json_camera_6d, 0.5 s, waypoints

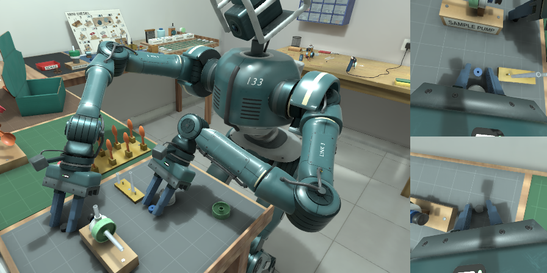R -311 190 586, -20 98 -4, -95 -18 25, 34. L -126 164 641, -47 88 3, -68 -39 63, 36. Base. Camera 489, 3 -86 -51
{"right": {"position": [-0.311, 0.190, 0.586], "rotation": [-0.233, -0.086, -0.969, -0.953, -0.180, 0.245], "gripper": 0.034}, "left": {"position": [-0.126, 0.164, 0.641], "rotation": [-0.562, -0.277, -0.779, -0.677, -0.386, 0.626], "gripper": 0.036}, "base": [0.000, 0.000, 0.000]}

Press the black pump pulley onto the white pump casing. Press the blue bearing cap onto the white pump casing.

{"right": {"position": [-0.311, 0.193, 0.586], "rotation": [-0.231, -0.087, -0.969, -0.953, -0.180, 0.244], "gripper": 0.000}, "left": {"position": [-0.127, 0.166, 0.641], "rotation": [-0.562, -0.279, -0.779, -0.676, -0.388, 0.627], "gripper": 0.000}, "base": [0.000, 0.000, 0.000]}
